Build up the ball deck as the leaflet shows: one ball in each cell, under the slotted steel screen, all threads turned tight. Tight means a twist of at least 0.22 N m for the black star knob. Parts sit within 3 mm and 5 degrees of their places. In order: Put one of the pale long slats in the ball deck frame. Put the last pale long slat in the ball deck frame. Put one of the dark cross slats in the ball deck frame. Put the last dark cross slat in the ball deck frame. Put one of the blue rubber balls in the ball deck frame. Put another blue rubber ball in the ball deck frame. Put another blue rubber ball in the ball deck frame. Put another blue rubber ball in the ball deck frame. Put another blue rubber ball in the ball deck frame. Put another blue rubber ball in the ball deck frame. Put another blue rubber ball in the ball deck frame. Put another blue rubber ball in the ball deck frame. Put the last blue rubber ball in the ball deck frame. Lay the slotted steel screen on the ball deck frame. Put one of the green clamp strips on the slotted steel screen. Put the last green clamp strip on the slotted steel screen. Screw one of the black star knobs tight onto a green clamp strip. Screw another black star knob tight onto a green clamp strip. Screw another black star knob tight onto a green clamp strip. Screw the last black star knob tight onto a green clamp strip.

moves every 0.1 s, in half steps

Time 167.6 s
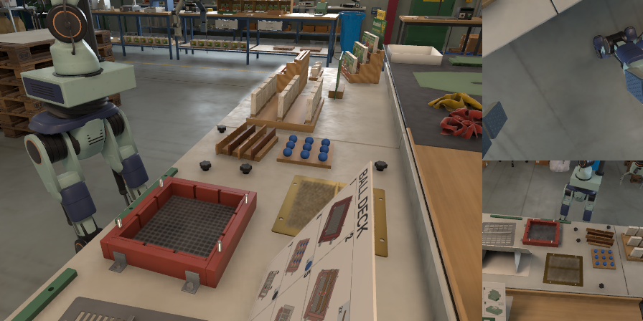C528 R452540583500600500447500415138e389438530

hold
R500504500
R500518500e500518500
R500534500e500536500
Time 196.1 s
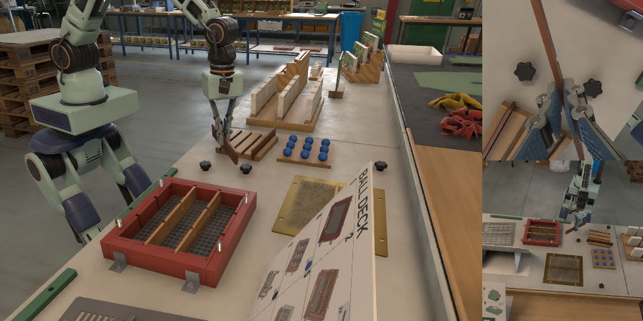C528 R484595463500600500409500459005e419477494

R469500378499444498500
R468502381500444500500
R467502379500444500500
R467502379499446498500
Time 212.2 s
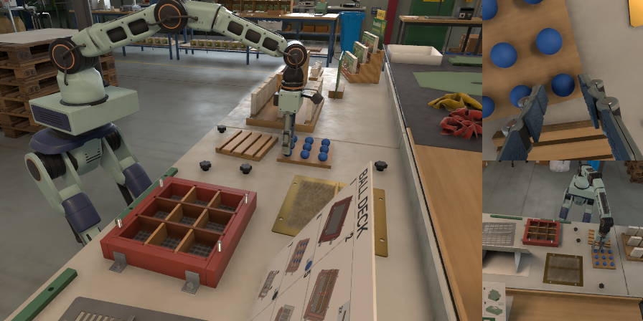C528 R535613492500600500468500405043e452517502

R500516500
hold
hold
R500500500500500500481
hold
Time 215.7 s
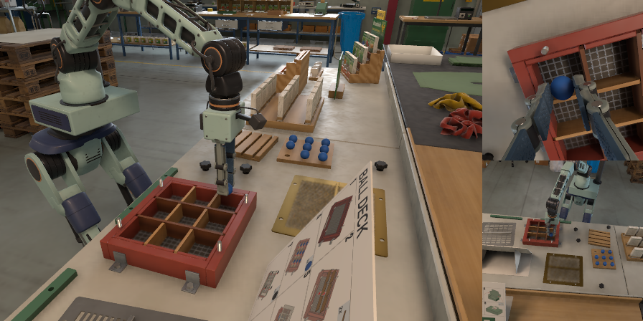C528 R488600414500600500468500405028e423501465

hold
R501520502
R501540502
R501554502
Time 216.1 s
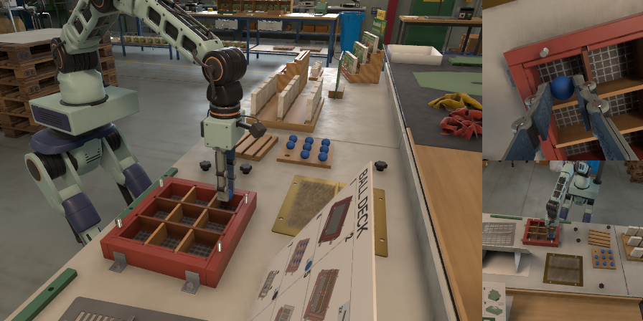C528 R489606414499600500468500405028e424503464

R501552502
R498546501
R500534500
R500518500
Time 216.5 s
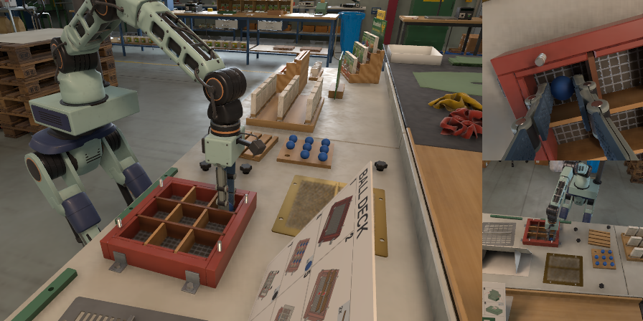C528 R489615415499600500468500405028e426507463

hold
hold
hold
hold
R500500500502500499510
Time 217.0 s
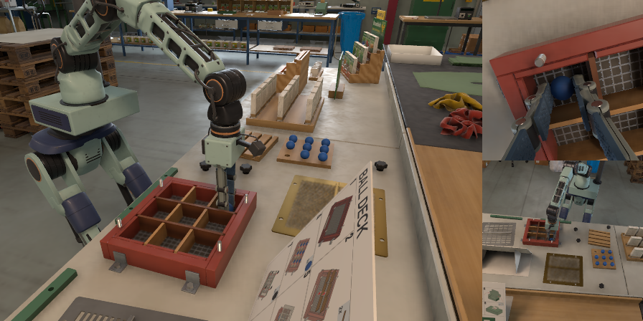C528 R489615415499600500468500405028e426507463

R500500500502500499504
R500500500500500500500
hold
hold
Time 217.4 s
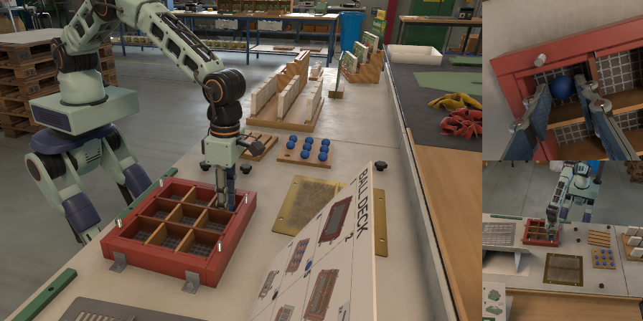C528 R488615415500600500468500405032e426507462

hold
R500500500
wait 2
R500490500
R500478500
R500460500
R501446502
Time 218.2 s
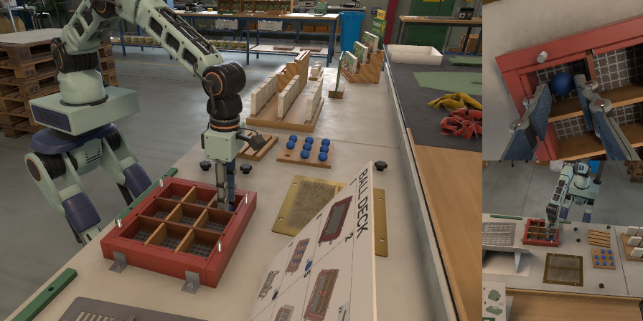C528 R488610415500600500468500405032e425505463

R506434516500502500500
R511432538
R520456574500504500500
R527486605500506500503
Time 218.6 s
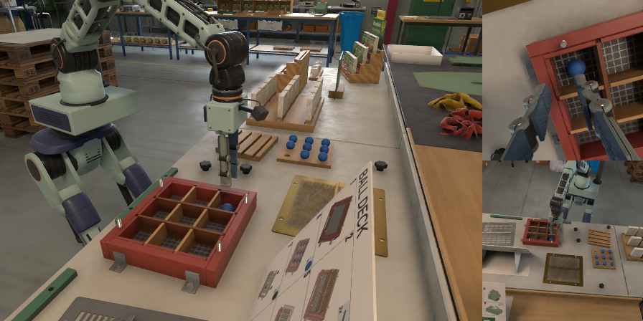C528 R491598423501600500466500406032e424496469

R533500621501508502500
R532500617501508502504
R532500617500508500500
R532502619500508500500
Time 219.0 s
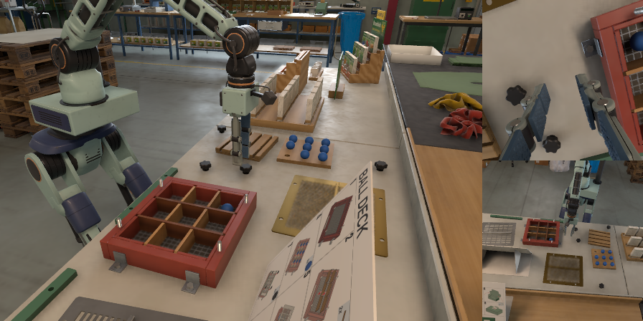C528 R498598449500600500460500408037e427489482

R532500617501508502500e514488545
R530500618501506502503
R531500615500506500500
R533502621500508500500
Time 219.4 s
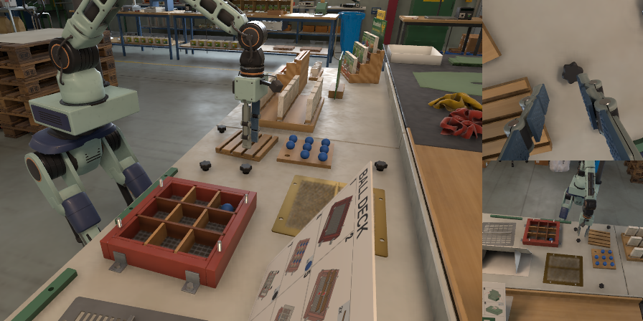C528 R505598475500600499455499410040e430487493

R532502617500508500500
R533500618503508500500
R531500612502506499500
R527502605500506500503
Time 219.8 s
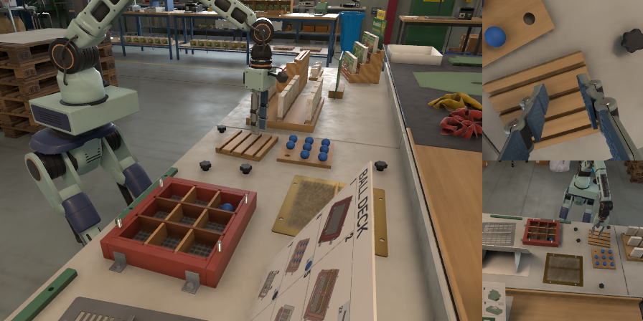C528 R513598500500600500450500413040e435488505

R521500581500506500500
R516500557
R509500529
hold
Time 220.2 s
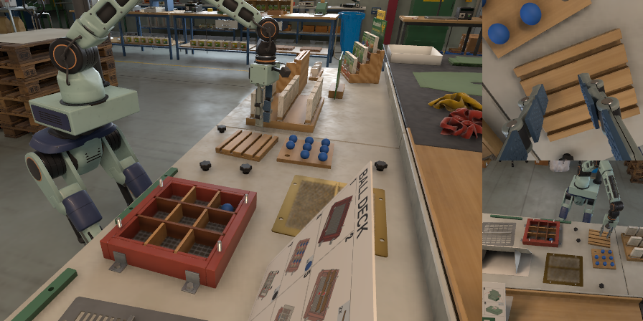C528 R516598514499600499448499415043e438490512

hold
hold
hold
B506496505
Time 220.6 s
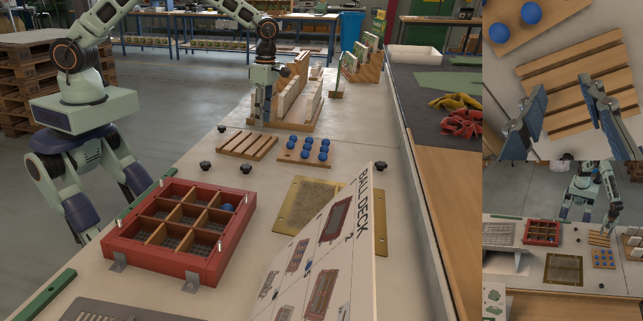C528 R516598514500600500448499415043e438490511

B516489513
B528482521
B537476528
B543472534
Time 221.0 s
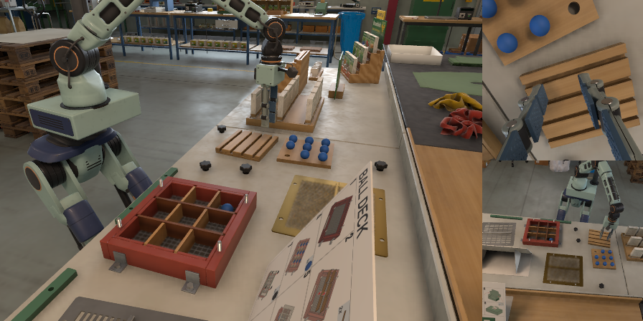C528 R522598511500600499453499412043e444490504

B548470537
B548470537
B546471535
B538475530
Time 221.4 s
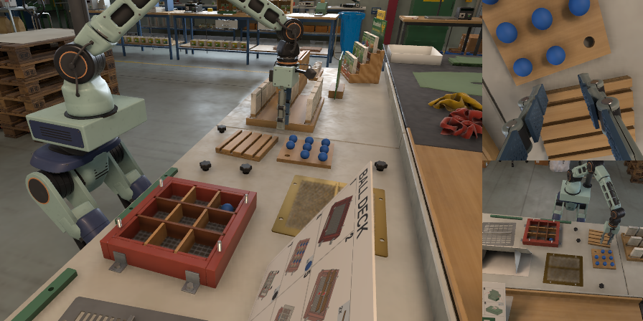C528 R534598507500600500463499407043e457490492

B531480525
B520487516
B509494507
hold
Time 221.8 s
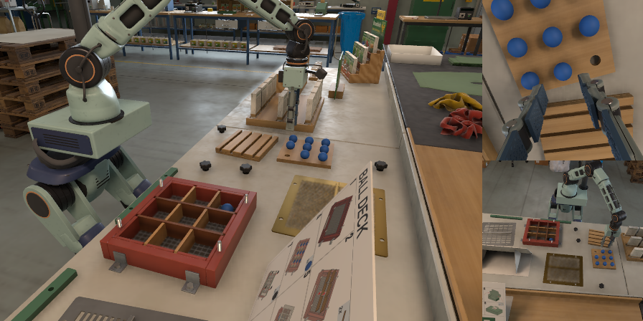C528 R540598506500600500468500405043e463490486

hold
R500522500 B501500500
R501546497
R503558496
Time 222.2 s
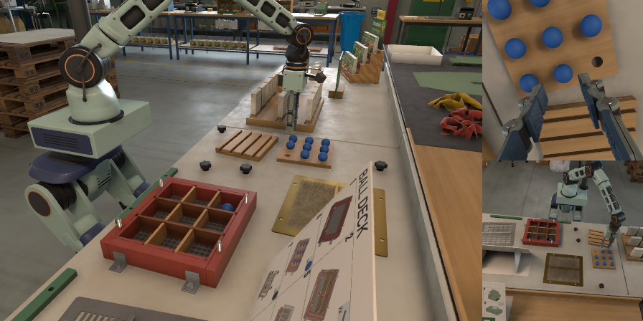C528 R540603506500600500468500405043e465492487

R500554500
R500548500
R499542498
R499524498
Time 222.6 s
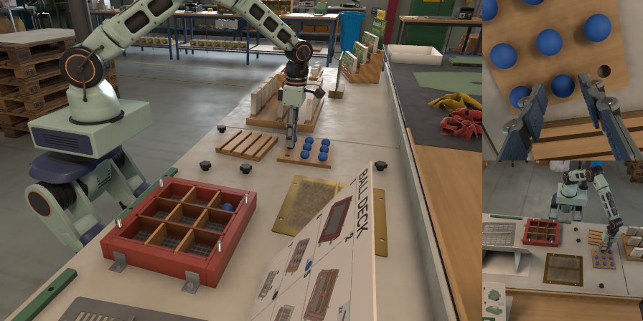C528 R540614505499600499468499405043e468497487

R500508500
hold
R500500500500500500481
hold
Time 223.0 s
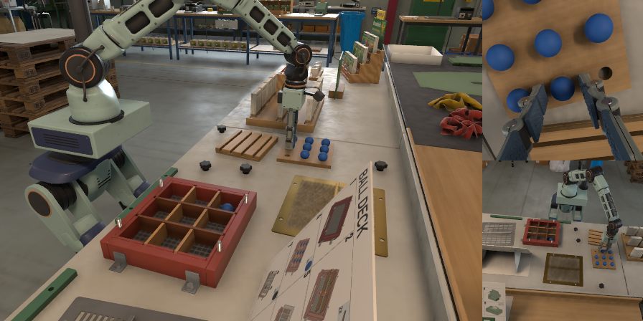C528 R540615505500600499468499405040e469497487

hold
hold
hold
hold
R501500502500500500494
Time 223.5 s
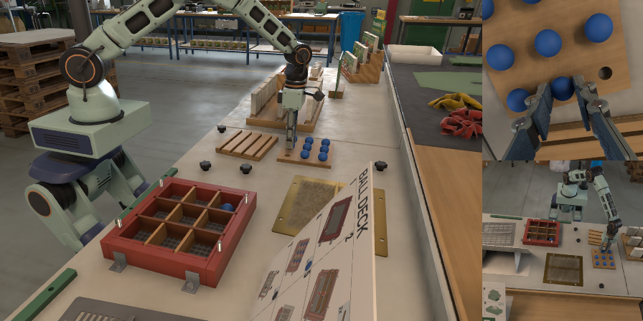C528 R540615505500600500468499405028e469497487

hold
R500500500
hold
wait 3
R500476500
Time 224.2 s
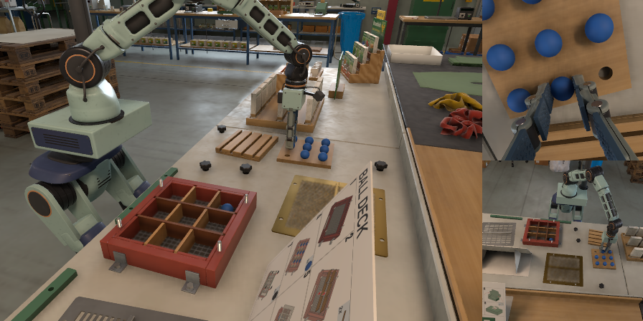C528 R540614505500600499468499405028e469497487

R499450498
R495428491
R489420479
R474434448
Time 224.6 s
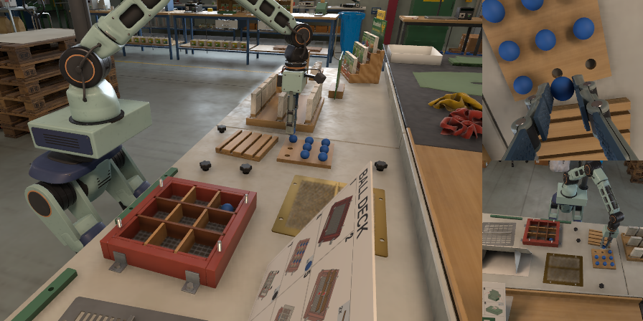C528 R538599502500600500468500405028e463490486

R458458418
R449482400
R445494391
R445500391
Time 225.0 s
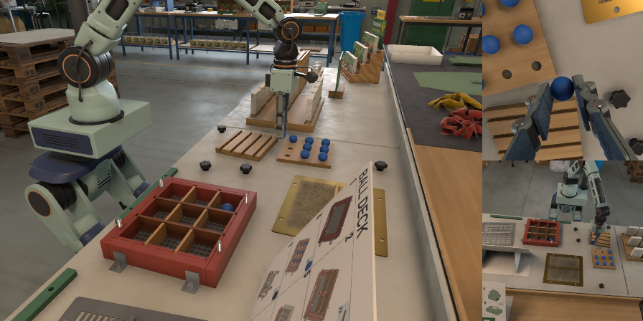C528 R526595480500600500468500405028e454480476

R444500390
R445498391
R445500391
R444500390
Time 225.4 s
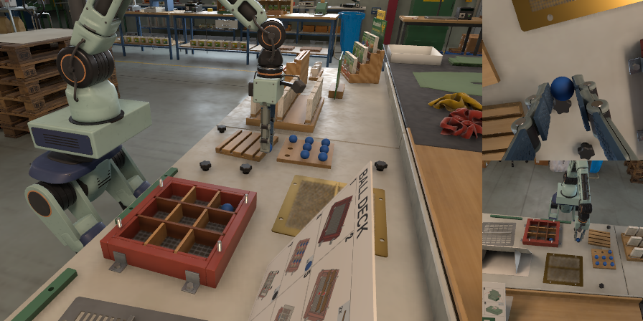C528 R514595456500600500468500405028e445474466

R442500390
R444500390
R445500391
R445500391
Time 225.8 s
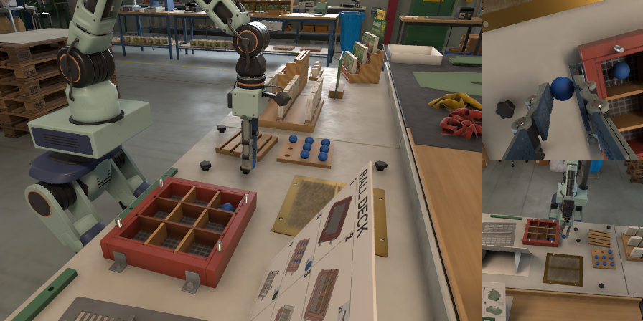C528 R501595432500600500468500405028e438471458

R444500390
R445500391
R445500393
R447500397
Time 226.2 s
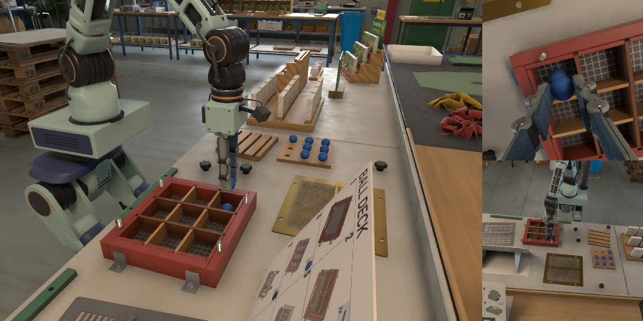C528 R489595408500600500468500405028e433472449

R453506407
R466520439
R482532464
R494522488
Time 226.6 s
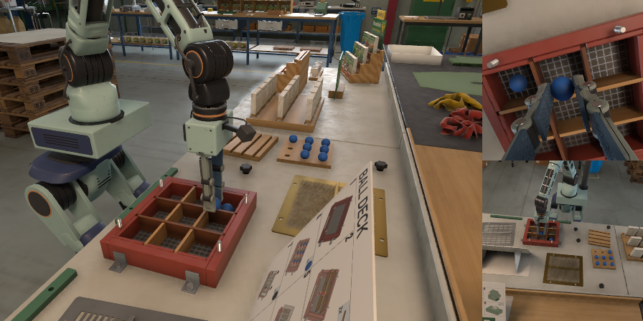C528 R482600396500600500468500405028e432474442

R499508498
hold
hold
R502520499502502499500
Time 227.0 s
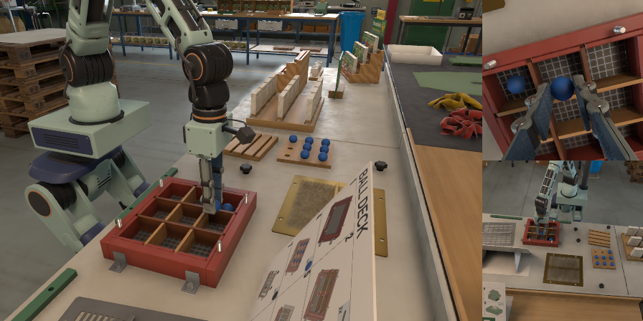C528 R482600396500600499468499405028e432474442

R502542499
R502556499
R501554502
R501546502
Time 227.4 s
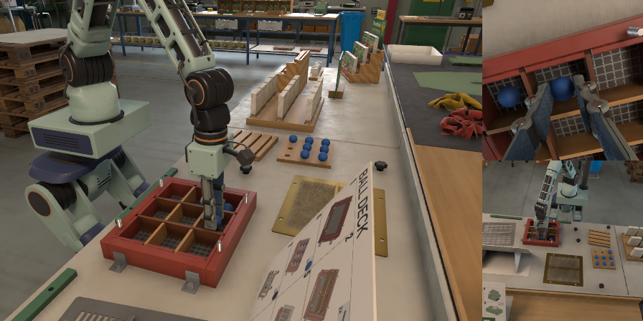C528 R483612396500600500467500406028e436479437

R500534500
R500518500
hold
hold
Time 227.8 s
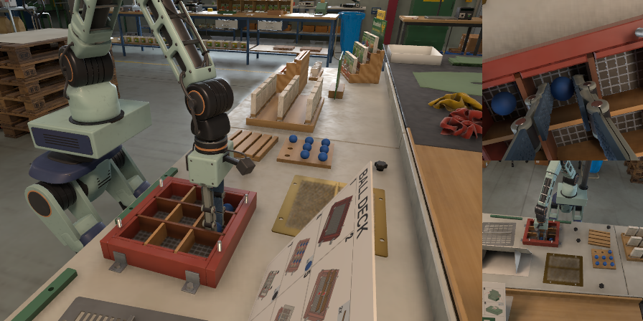C528 R483615396500600500467500406028e438481436

R500498500500500500510
R500500500500500500504
hold
hold
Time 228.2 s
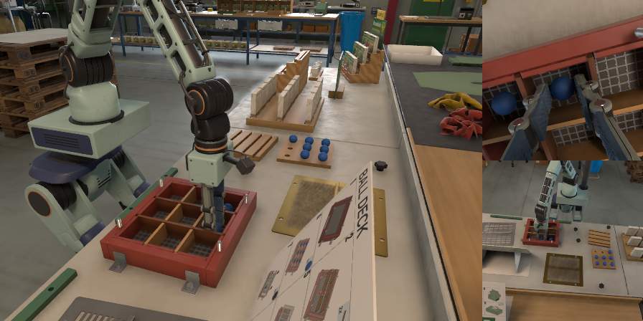C528 R483615396500600500467500406032e438481436

hold
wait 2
R500490500
R500478500
R500462500
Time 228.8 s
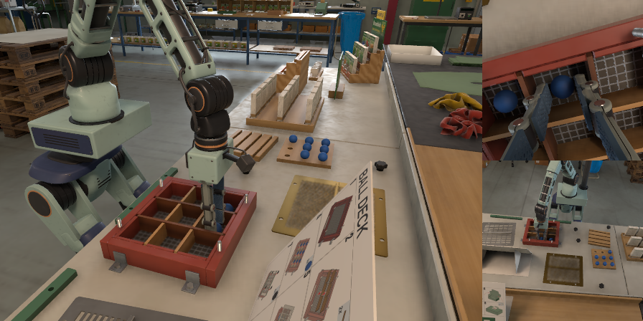C528 R483613396500600500467500406032e437480437

R501448502
R507434514
R516432532
R534454566
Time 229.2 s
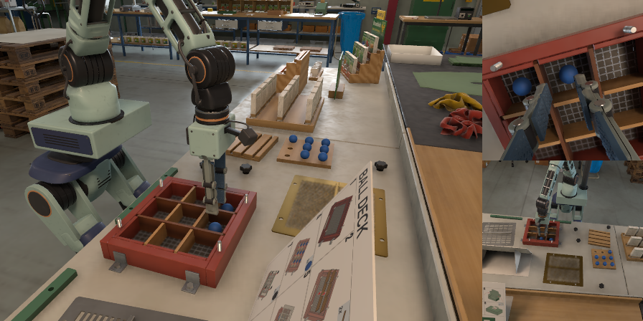C528 R484600400500600500467500406032e433474443

R547484593500500500503
R553500608
R554502610
R552500606
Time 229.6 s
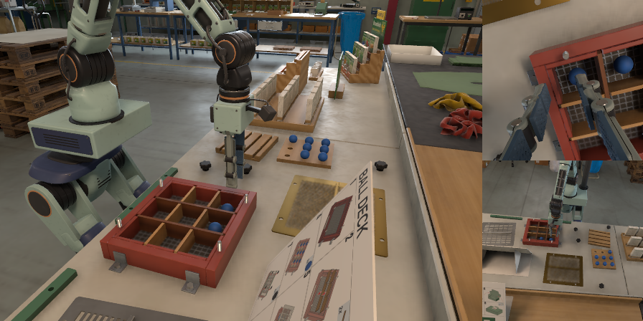C528 R495598421500600500467500406035e436472453

R554500610
R554500610
R554502610
R554502610500500500503
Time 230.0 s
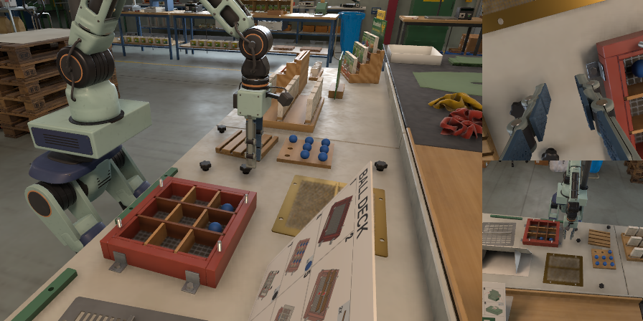C528 R507598445500600500467500406035e442473462

R553500608e530514532
R554500610e532516531
R552502606e534520536
R553502608e535524543
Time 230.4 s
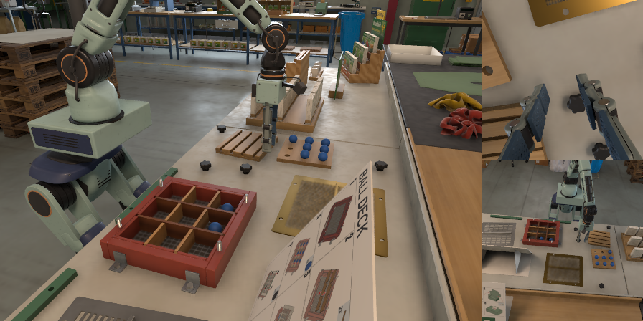C528 R519598469500600499467499406038e449476470

R553502608
R553500608
R553500608502500499504
R554500610
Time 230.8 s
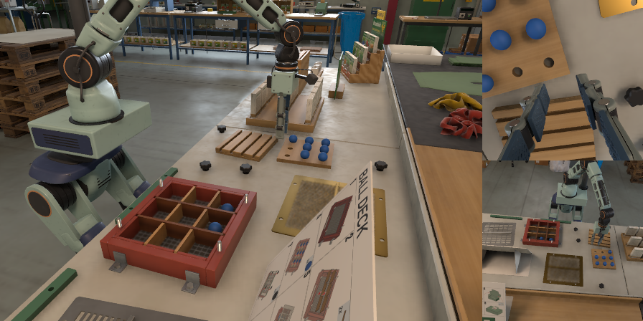C528 R531598492500600499467499406039e457483480

R553502608
R550504602
R545506589
R531518561
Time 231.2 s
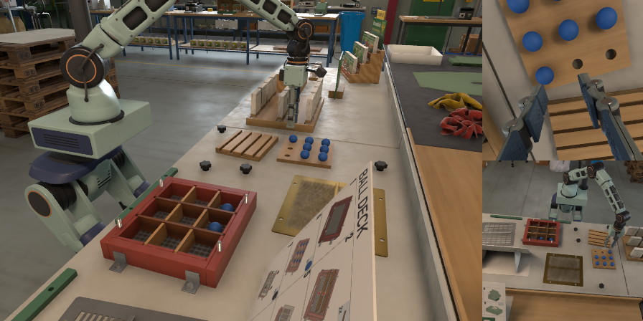C528 R542599514499600499467499406042e466494491

R516530532
R506524512
hold
hold
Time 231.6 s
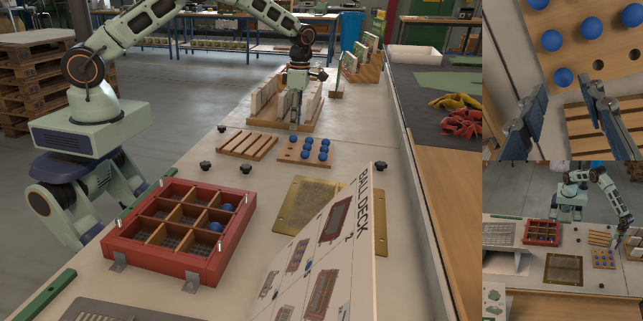C528 R544603519500600500467500406042e468498494

hold
R500516500
R500530500
R499538498
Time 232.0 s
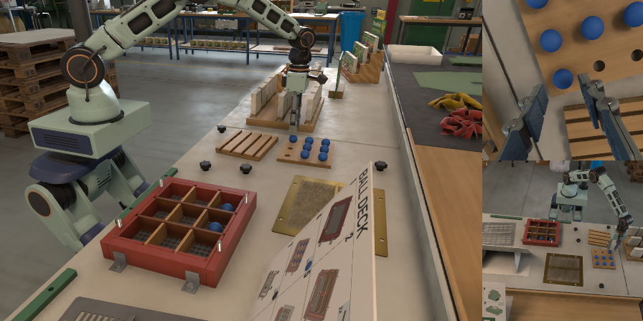C528 R544606519500600500467500406042e469499494

R499538498
R500536500
R500530500
R500516500
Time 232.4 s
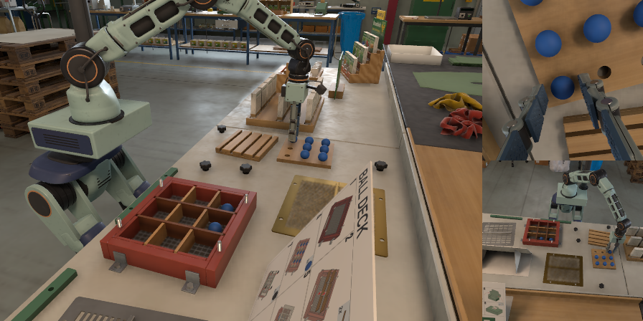C528 R544614519500600500467500405042e471503495

hold
hold
R500500500500500500482
hold
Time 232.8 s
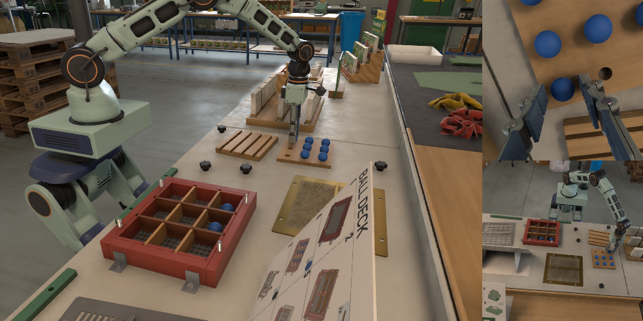C528 R544614518500600500467500405040e471503495

hold
hold
hold
hold
R500500500500500500494
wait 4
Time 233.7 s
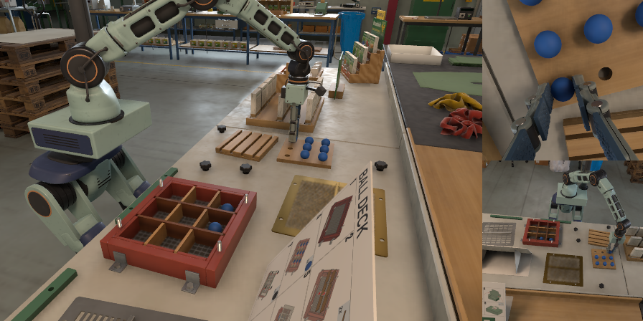C528 R544615518500600500467500405028e471503495

R500478500
R499452498
R496430493
R490422480
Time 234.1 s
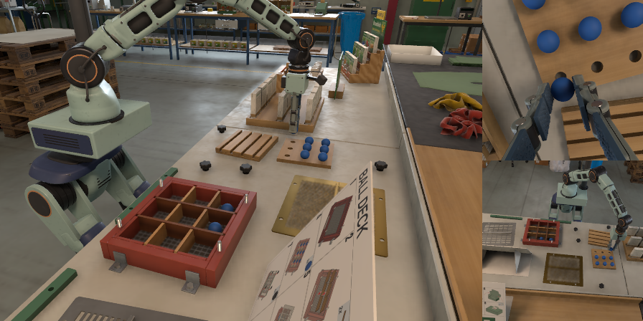C528 R544603517501600500467500405028e468498494

R477432451
R464456420
R455478399
R450492393
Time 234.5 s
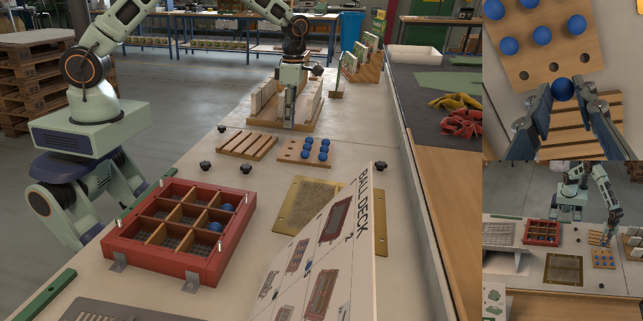C528 R535595499501600500467501406028e460486485

R449498391
R449498391
R448498390
R449498391
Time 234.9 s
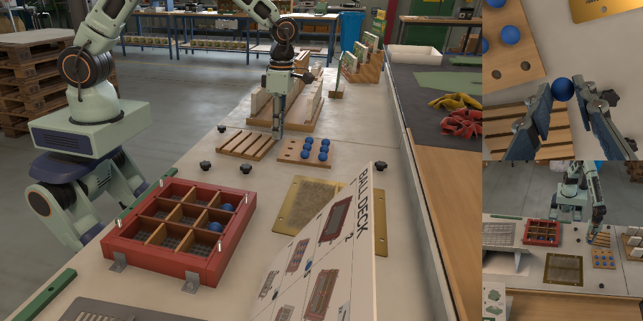C528 R524595476501600500467500406028e451478474

R448500390
R449498391
R449498391
R449498391
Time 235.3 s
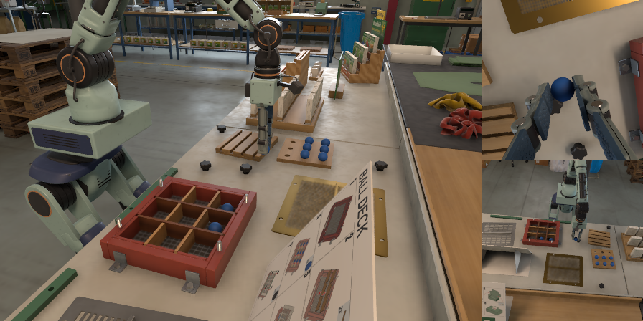C528 R512595452500600500467500406028e443473465

R448500389
R448500389
R449498391
R448498390
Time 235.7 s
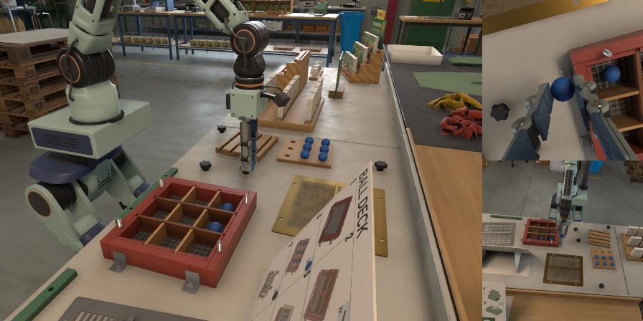C528 R501594428501600500467500406028e437471457

R448498389
R448500389
R448500389
R451498390
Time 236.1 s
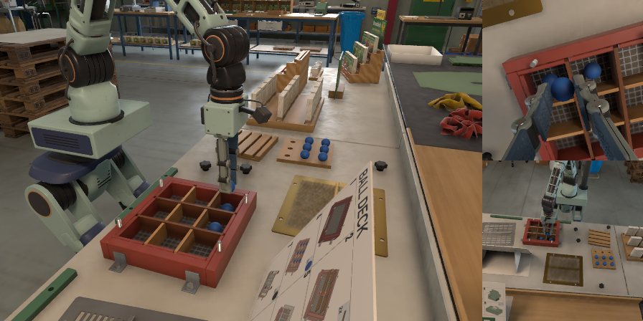C528 R489594404500600500467500406028e433472448

R449498391
R450502393
R455516404
R464532422
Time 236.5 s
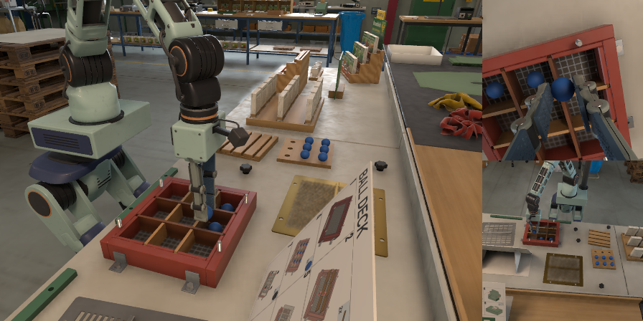C528 R479596382500600501467501406028e431476437

R479550455
R492562484
R500564500
R501560502
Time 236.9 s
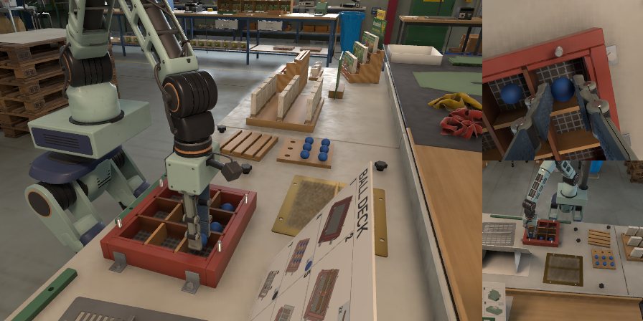C528 R477609378500600500467500406028e434482430

R500546500
R499532503
R499516503
hold
